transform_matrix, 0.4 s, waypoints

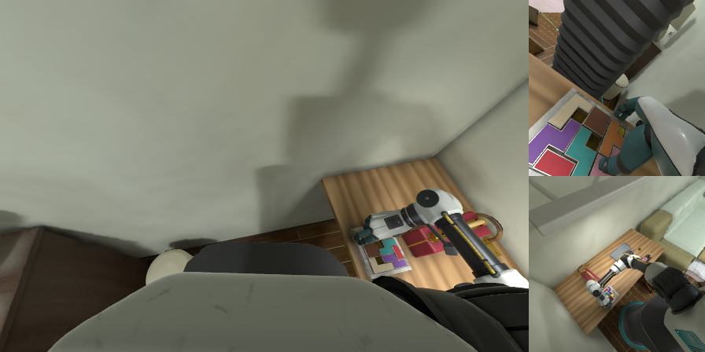R 233 -359 844, 0 0 -100, -21 98 0, 75, tips 16 1 124, 24 92 125, 6 92 125, -10 41 65, -22 39 60. Base. Camera 56 -4 1544, 50 2 -86, 3 -100 0
matrix: -0.977 -0.212 0.002 0.233 -0.212 0.977 0.005 -0.359 -0.003 0.004 -1.000 0.844; gripper: 0.075; thumb: 0.016 0.001 0.124; index: 0.024 0.092 0.125; middle: 0.006 0.092 0.125; ring: -0.010 0.041 0.065; little: -0.022 0.039 0.060
base: 0.000 0.000 0.000

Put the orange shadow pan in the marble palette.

matrix: -0.996 -0.094 0.005 0.269 -0.094 0.996 -0.003 -0.359 -0.005 -0.004 -1.000 0.908; gripper: 0.083; thumb: 0.015 -0.003 0.124; index: 0.024 0.096 0.125; middle: 0.006 0.096 0.125; ring: -0.010 0.040 0.065; little: -0.021 0.039 0.059
